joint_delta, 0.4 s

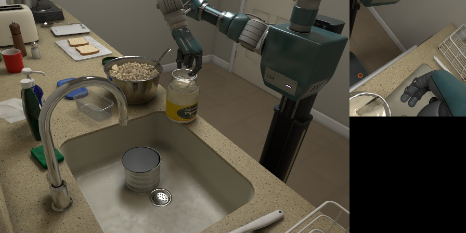R joints 120 71 -100 119 132 -84 -58, 364 -187 400, 7 -11 -99, -30 95 -13, 37, tips 15 19 125, 24 70 126, 6 71 126, -10 40 66, -22 39 60. Torso joints 720. Camera 942 525 824, -50 -66 -56, -82 57 7

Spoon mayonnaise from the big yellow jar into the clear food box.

R547526474572469491595492t500505500i500497499m500497500r501500500l501500500
